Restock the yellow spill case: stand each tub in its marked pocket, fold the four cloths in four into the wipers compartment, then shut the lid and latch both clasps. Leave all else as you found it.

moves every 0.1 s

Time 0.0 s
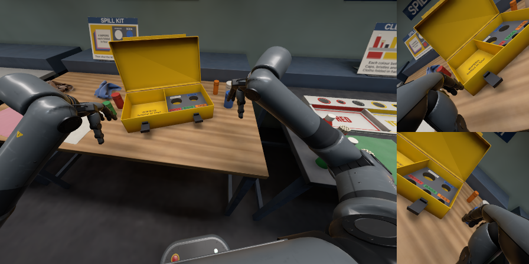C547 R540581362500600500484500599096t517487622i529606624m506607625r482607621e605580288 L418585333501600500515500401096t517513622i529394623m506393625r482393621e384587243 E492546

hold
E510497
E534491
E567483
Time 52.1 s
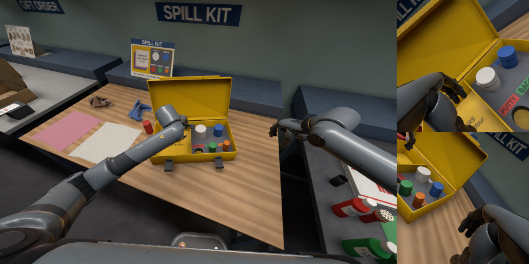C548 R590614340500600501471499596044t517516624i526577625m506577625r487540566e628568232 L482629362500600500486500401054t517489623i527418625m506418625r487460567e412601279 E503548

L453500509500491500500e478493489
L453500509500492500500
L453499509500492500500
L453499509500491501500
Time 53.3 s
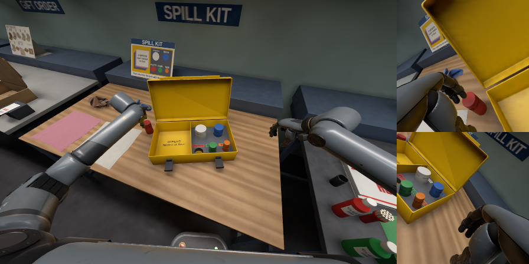C548 R590614340501600501471499596044t517516624i526577625m506577625r487540566e629568232 L423628384500600500525500403054t517489623i527418625m506418625r487460567e398592274 E503548

L486504543500495500500
L491511535
L494520525501498500500
L497526513
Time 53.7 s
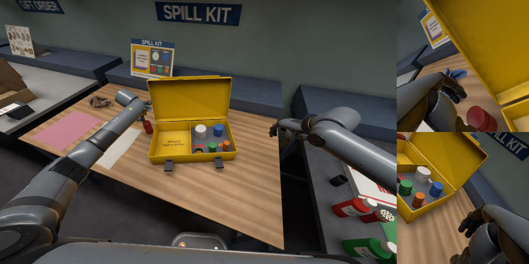C548 R590614340500600501471499596044t517516624i526577625m506577625r487540566e628568232 L419633397501600499529499404054t517489623i527418625m506418625r487460567e406590285 E503548

L500527504
L501527500501500501500
L501524500
L501519500
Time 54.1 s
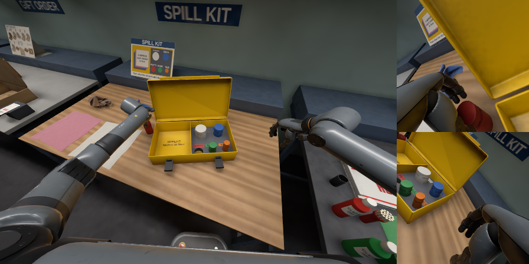C548 R590614340500600501471499596044t517516624i526577625m506577625r487540566e629568232 L419645398500600500529500404054t517489623i527418625m506418625r487460567e410593286 E503548

L500513500
hold
hold
hold
L500500500t500494500i500505500m500505500
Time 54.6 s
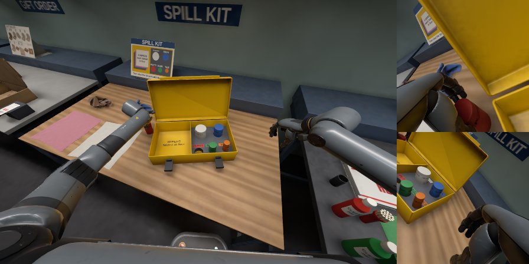C548 R590614340500600501471499596044t517516624i526577625m506577625r487540566e629568232 L419648398500600500529500404054t516489623i527418625m506418625r487460567e411594285 E503548

hold
Lt500499500i500505500m500505500
Li500505500m500506500
Li500505500m500506500
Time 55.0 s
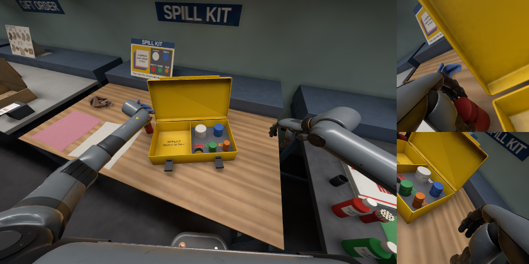C548 R590614340500600501471499596044t517516624i526577625m506577625r487540566e628568232 L419648398500600500529500404046t516486624i526423625m506423625r487460567e411594285 E503548

Li500500499m500506500
Lt501495500i500502500m500502499
Lt501485498i500506499m500504498r500500498
Lt502476496i499511498m500508497r500500497
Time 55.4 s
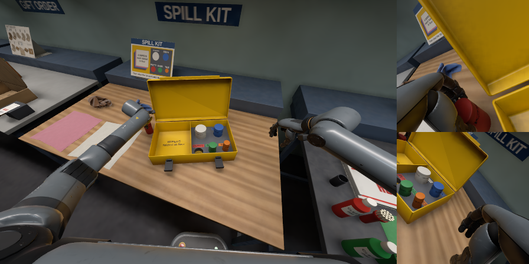C548 R590614340500600501471499596044t517516624i526577625m506577625r487540566e628568232 L419648398500600500529500404043t517486624i526426625m506427625r487460567e411594285 E503548

Lt502475495i499511497m500511496r500500497
Lt502475495i499513497m500512496r500500497
Lr500500497
Li499513498r500500497
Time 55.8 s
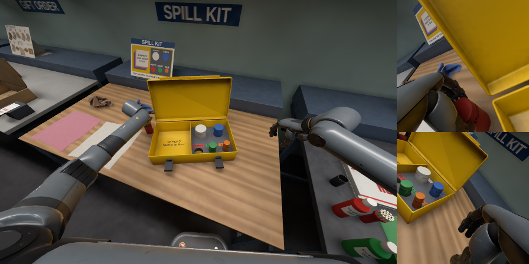C548 R590614340500600501471499596044t517516624i526577625m506577625r487540566e629568232 L419648398500600500529500404040t516484623i526427624m506428624r487460561e411594285 E503548

Lr500500497
hold
L500497499r500499497
L500492499
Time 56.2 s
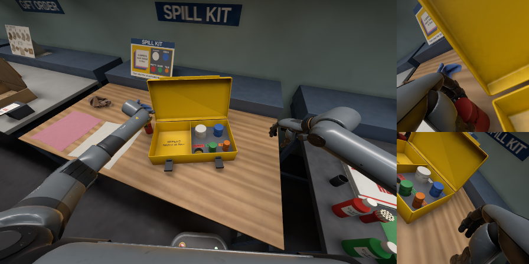C548 R590614340500600501471499596044t517516624i526577625m506577625r487540566e629568232 L419647398500600500529500404040t516484623i526427625m506428624r487459558e411594285 E503548

L500484500
L500477500r500499499
L501469497
L501463492500501500500e485489497
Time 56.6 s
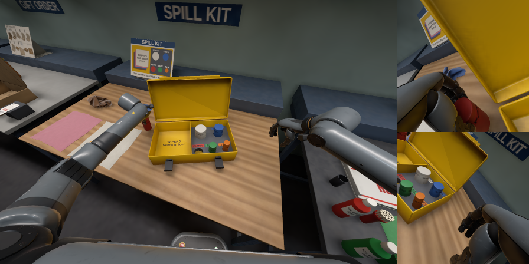C548 R590614340500600501471500596044t517516624i526577625m506577625r487540566e629568232 L419639398500600500529500404040t516484623i526427625m506428624r487458557e408592285 E503548

L502462483500503500500
L503466471499505500500
L506470462499506500500
L509472459500507500500
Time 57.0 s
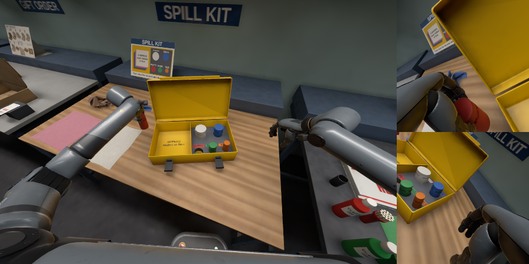C548 R590614340500600501471500596044t517516624i526577625m506577625r487540566e629568232 L421624387500600500523501403040t516484623i526427625m506428624r487458557e399590277 E503548

L516476461500508500500
L526480465499510500500
L535487472499510500500
L543494480499510500500
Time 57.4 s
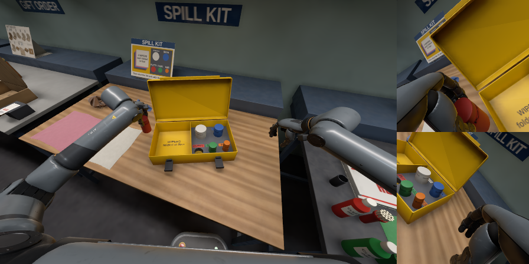C548 R590614340500600501471499596044t517516624i526577625m506577625r487540566e629568232 L434616371499600501508501400040t516484623i526427625m506428624r487458557e393590269 E503548

L547498485499511500500
L548499487499511499500e508503509
L547499487499510499500
L547499487500510500500
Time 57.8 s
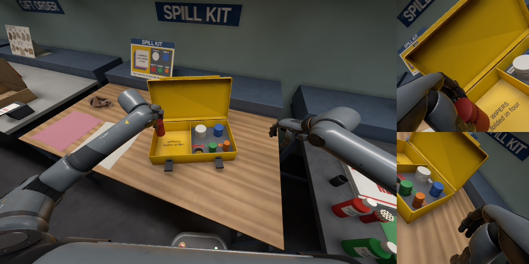C548 R590614340500600501471500596044t517516624i526577625m506577625r487540566e628568232 L452616366500600500494500400040t516484623i526427625m506428624r487458557e396592272 E503548

L548499487500510500500
L548499487500510500500
L547499488500510500500
L547499487500511499500
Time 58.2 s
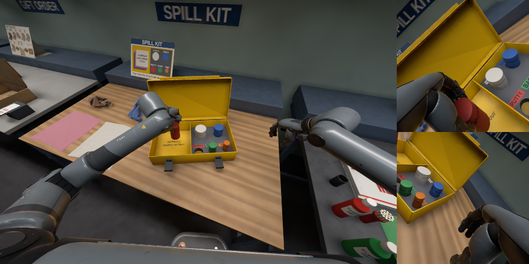C548 R590614340500600501471500596044t517516624i526577625m506577625r487540566e628568232 L475615360499600500478500403040t516484623i526427625m506428624r487458557e403594278 E503548

L548499487500511499500
L548499487500510500500
L545504488500510500500
L543513488500509499500
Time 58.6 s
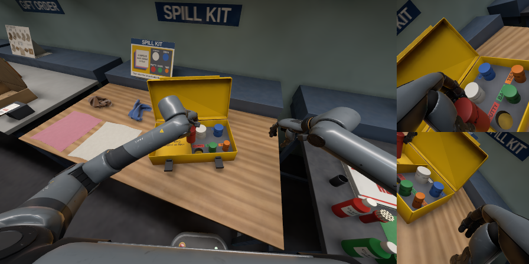C548 R590614340500600501471499596044t517516624i526577625m506577625r487540566e628568232 L495617354500600500463500407040t516484623i526427625m506428624r487458557e412597284 E503548

L532524491500507499500
L518533495500504500500
L506536498e501508493
L501531499
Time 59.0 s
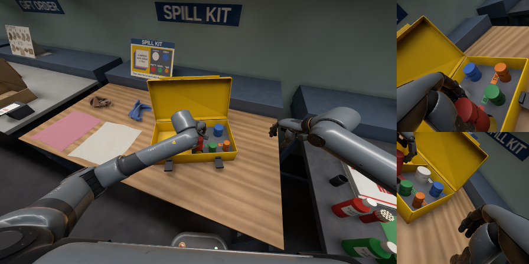C548 R590614340500600501471499596044t517516624i526577625m506577625r487540566e628568232 L502629352499600500458500409040t516484623i526427625m506428624r487458557e417600283 E503548

L499523500500500499500
L500516500
L500509500
hold
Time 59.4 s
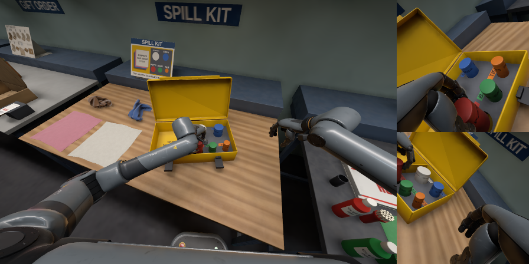C548 R590614340500600501471499596044t517516624i526577625m506577625r487540566e628568232 L502637352500600500458500409040t516484623i526427625m506428624r487458557e417602281 E503548

Lt503475495i499513497m500511498r500499500
hold
hold
L501501499
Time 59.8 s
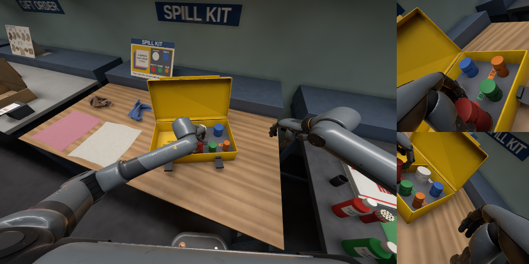C548 R590614340500600501471499596044t517516624i526577625m506577625r487540566e628568232 L502637352500600500458500409040t516484623i526427625m506428625r486457557e417602281 E503548

L502504500
L502507500
L501508500
L500509500
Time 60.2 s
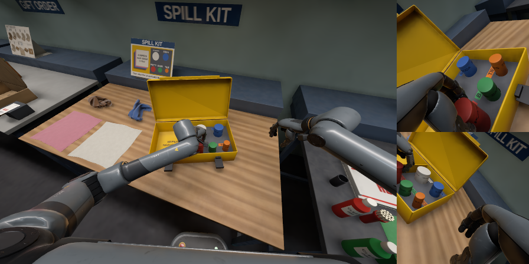C548 R590614340500600501471499596044t517516624i526577625m506577625r487540566e628568232 L503641352500600500458500409040t516484623i526427625m506428625r486457557e418603280 E503548

L500509500
L500509500
L500509500
L500508499
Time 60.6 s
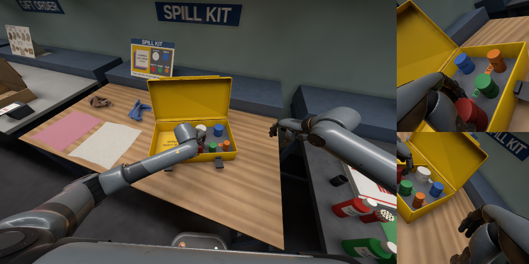C548 R590614340500600501471499596044t517516624i526577625m506577625r487540566e628568232 L503645352500600500458500409040t516484623i526427625m506428625r486457557e418604279 E503548

L500507499
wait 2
L500499500
hold
Lt502481497i499510498m500508497
Lt501494499i500503499m500503499
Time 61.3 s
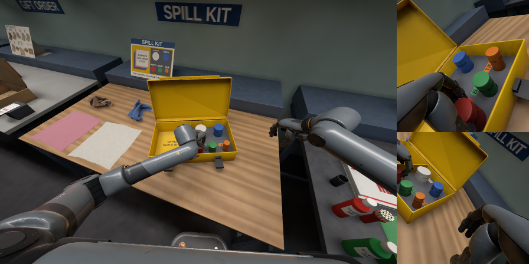C548 R590614340500600501471499596044t517516624i526577625m506577625r487540566e628568232 L503646352500600500458500409041t516484623i526427625m506428625r486457557e418605279 E503548

Lt500501500i500499500m500499500
Lt500501500i500499500m500499500
Lt500501500i500498500m500498500
Lt500502500i500498500m500498500
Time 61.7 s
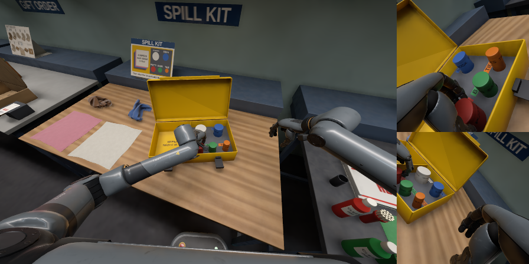C548 R590614340500600501471499596044t517516624i526577625m506577625r487540566e628568232 L503646352500600500458500409046t516487623i526425625m506425625r486457557e418605279 E503548

L500500500t500504500i501494500m500494500r500501502
Lm500494500r500501505
Lt500501500i500497500m500496499r500502506
Lt500498500r500502506
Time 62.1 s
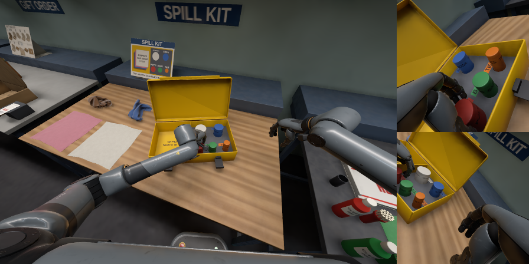C548 R590614340500600501471499596044t517516624i526577625m506577625r487540566e628568232 L503646352500600500458500409054t516490624i527420625m506420625r487459562e418605279 E503548

Lr500501505
Lt500498500
Lr500500502
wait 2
R499499499 L500495500
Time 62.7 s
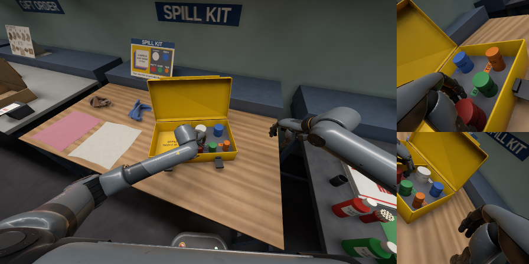C548 R590614340500600501471499596044t517516624i526577625m506577625r487540566e628568232 L503646352500600500458500409052t516488624i527420625m506419624r487460567e418605279 E503548

R498499498 L500489500
R496499498500501500500 L500481499
R495498498 L500477499
R494497497500501500500 L499474500
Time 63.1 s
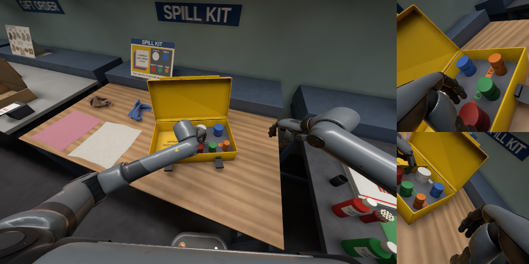C548 R588614339500600501471499596044t517516624i526577625m506577625r487540566e628568232 L503639352500600500458500409052t516488624i527420625m506419624r487460567e418604280 E503548

R493497496500502500500 L498472500
R492497495500502500500 L495473498e495490507
R491497495500502500500 L491475497500499500500
R490497494500503500500 L485478496500498500500
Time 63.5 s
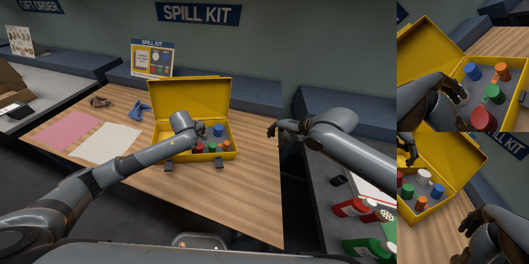C548 R585612337500600501474499597044t517516624i526577625m506577625r487540566e628568231 L501628352500600500458501409052t516488624i527420625m506419624r487460567e415600282 E503548

R488496493500503500500 L479482494
R487495493500503500500 L474487492500498501500
R487495493500503500500 L469489491500497501500
R487495493500503500500 L464488489500496500500
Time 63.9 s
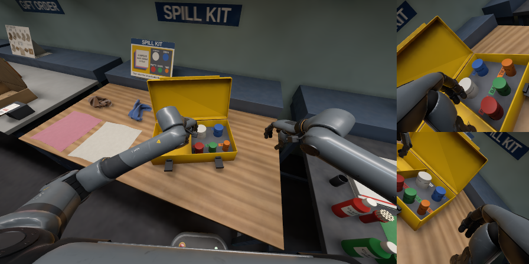C548 R580611334500600501479499598044t517516624i526577625m506577625r487540566e628568231 L490621349500600501462501408052t516488624i527420625m506419624r487460567e407598278 E503548

R486495493500503500500 L459487487499495500500
R487495493500503500500 L456487487499495500500
R488496493500503500500 L455486487500496500500e469485473
R490497494 L455486486500496500500
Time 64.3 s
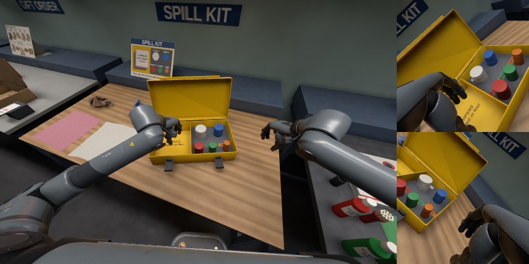C548 R574609331500600501483499599044t517516624i526577625m506577625r487540566e628569231 L472615343501600501468501405052t516488624i527420625m506419624r487460567e395594267 E503548

R491496495500502500500 L455486486499495501500
R493497496 L458487488499495501500
R493498496500502500500e501497501 L462488489500496501500
R494498497 L468490490500497500500
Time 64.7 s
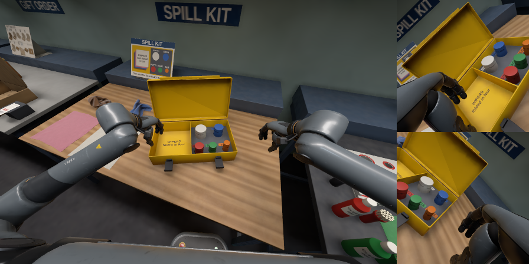C548 R571607329500600501486499599044t517516624i526577625m506577625r487540566e628569232 L454610338500600501474501403052t516488624i527420625m506419624r487460567e385587253 E503548

R496498497 L474492492499497500500
R497499498500501500500 L482494495
R498499499 L488496497500499501500
L494498499
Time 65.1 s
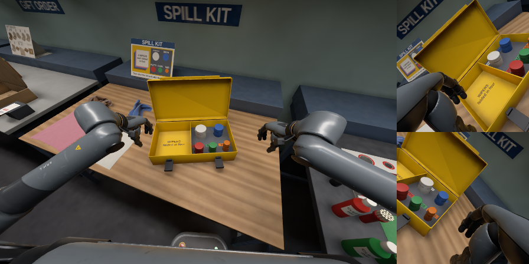C548 R569607329501600501488499599044t517516624i526577625m506577625r487540566e628568232 L445607335500600500477500403052t516488624i527420625m506419624r487460567e382585246 E503548

R499500500
hold
R500500500
hold
B500500504
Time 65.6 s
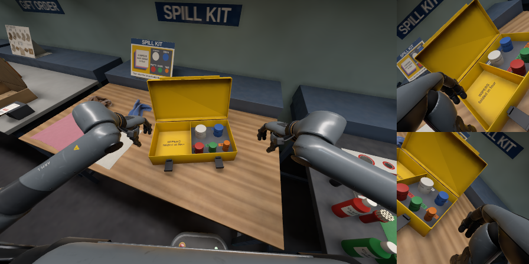C548 R569607328501600501488499599044t517516624i526577625m506577625r487540566e628568232 L444607335500600500477500403052t516488624i527420625m506419624r487460567e382585245 E503548

B499500511
B498500519
B498500527
L499500499 B498500535
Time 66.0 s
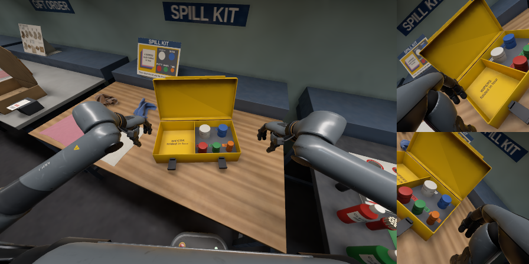C548 R569607328500600501488499599044t517516624i526577625m506577625r487540566e628568234 L444607335500600500477500403052t516488624i527420625m506419624r487460567e381585244 E503548

R499500500 L499500499 B497500542
B496500548
R499499500 B496500553
R499499500 L499499499500499500500 B496500559
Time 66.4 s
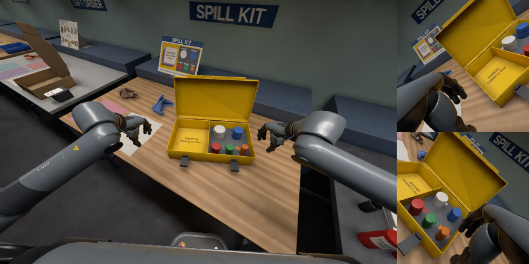C548 R569607329500600501488499599044t517516624i526577625m506577625r487540566e628569233 L444607335500600500477500403052t516488624i527420625m506419624r487460567e381585245 E503548

L499500500 B495500564
B495500569
B495500574
B494500577
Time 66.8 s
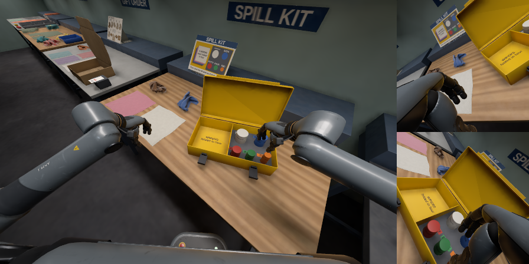C548 R569607329500600501488499599044t517516624i526577625m506577625r487540566e628569233 L444607335500600500478500402052t516488624i527420625m506419624r487460567e382585245 E503548

R499500500 B493500581
L499499499 B494500583
B494499585
B494499585
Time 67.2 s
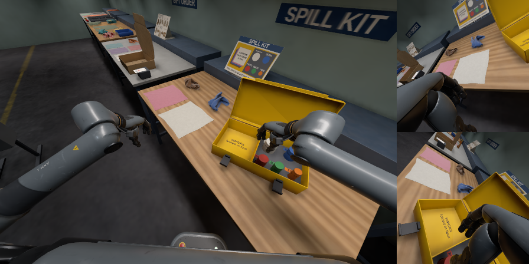C548 R569607329501600501488499599044t517516624i526577625m506577625r487540566e628569237 L444607335500600500478500402052t516488624i527420625m506419624r487460567e381585241 E503548

B493499585
L500500499 B493499585
R500499499500499500500 B494499584
B494499582
